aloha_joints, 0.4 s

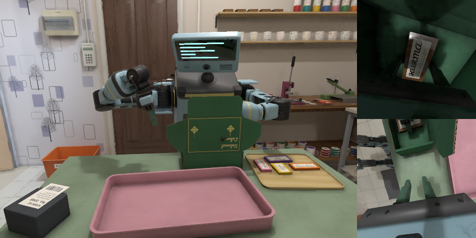R joints 127 64 -65 112 113 -102 -36, 445 -287 203, 0 28 -96, 100 0 0, 30. L joints 122 9 -92 98 89 -88 90, 447 -32 19, -1 -1 -100, 1 -100 1, 73. Torso joints 309. Base. Camera 1382 -257 472, -96 7 -27, 8 100 -1
[2.137, 0.165, -1.600, 1.716, 1.558, -1.528, 1.563, 0.66, 2.219, 1.123, -1.142, 1.950, 1.978, -1.781, -0.632, 0.27, 0.309, 0.000, 0.000, 0.000]

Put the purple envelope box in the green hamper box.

[2.258, 0.197, -1.492, 1.729, 1.696, -1.636, 1.514, 0.66, 2.217, 1.122, -1.143, 1.950, 1.977, -1.780, -0.632, 0.27, 0.310, 0.000, 0.000, 0.000]
